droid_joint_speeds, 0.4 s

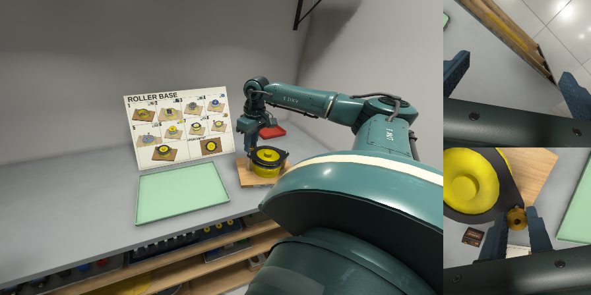R joints 63 91 -61 97 -89 92 -167, 365 -526 131, -1 0 -100, 12 99 0, 24. L joints 104 25 -70 89 -77 115 -111, 443 98 324, 0 0 -100, 0 100 0, 110. Torso joints 350. Base. Head -48 35. Camera 89 -65 495, 55 -61 -57, -74 -67 0

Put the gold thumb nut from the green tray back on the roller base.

[-0.08, 0.00, -0.06, 0.00, -0.01, -0.14, 0.00, 1.00, 0.00, 0.00, 0.00, 0.00, 0.00, 0.00, 0.00, 0.00, 0.000, 0.000, 0.000, 0.000, 0.00, 0.00]
